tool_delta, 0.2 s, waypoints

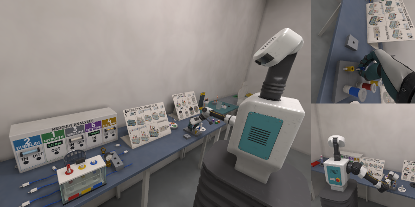R 389 641 1196, -7 94 33, -98 0 -21, 5, tips 15 37 124, 24 56 125, 6 58 125, -10 40 60, -21 39 54. Base. Camera 685, 2 33 95, 100 -7 0

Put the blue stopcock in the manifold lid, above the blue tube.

R495500487500500500495t501511496i499494498m500495498r500501499l500500499 B500500500
